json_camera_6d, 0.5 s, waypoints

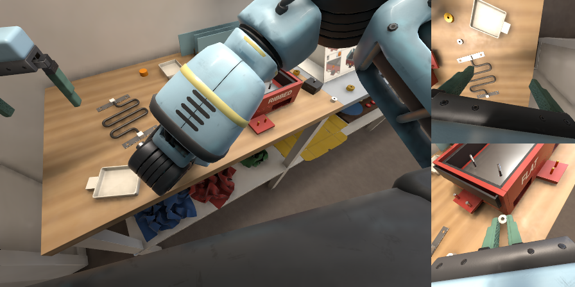R -39 -13 467, 21 -22 95, 96 24 -16, 15. L -336 -76 333, -1 57 82, -97 19 -14, 110. Base. Head -14 55. Camera 421, 0 -57 -82
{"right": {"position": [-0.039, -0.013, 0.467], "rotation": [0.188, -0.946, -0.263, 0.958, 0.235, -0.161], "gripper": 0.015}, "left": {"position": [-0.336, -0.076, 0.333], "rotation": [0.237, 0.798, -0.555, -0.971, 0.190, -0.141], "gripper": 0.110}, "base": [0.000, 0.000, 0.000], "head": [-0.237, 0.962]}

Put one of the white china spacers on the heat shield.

{"right": {"position": [0.018, -0.003, 0.436], "rotation": [0.515, -0.764, -0.387, 0.624, 0.644, -0.442], "gripper": 0.000}, "left": {"position": [-0.336, -0.076, 0.334], "rotation": [0.237, 0.797, -0.555, -0.971, 0.190, -0.141], "gripper": 0.110}, "base": [0.000, 0.000, 0.000], "head": [-0.237, 0.961]}
